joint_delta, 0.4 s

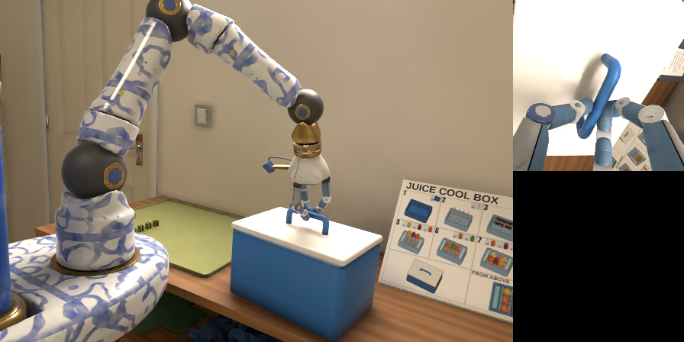R joints -1 25 -52 112 42 48 -61, 428 -273 221, 27 -2 -96, 93 -24 27, 7, tips 0 -15 145, 9 7 142, 0 9 144. Torso joints 586. Base. Camera -399 -619 493, 84 51 -20, 53 -85 6

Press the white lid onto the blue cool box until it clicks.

R497500499497493503507511t500523486i477485483m524477474 T499 B500500500
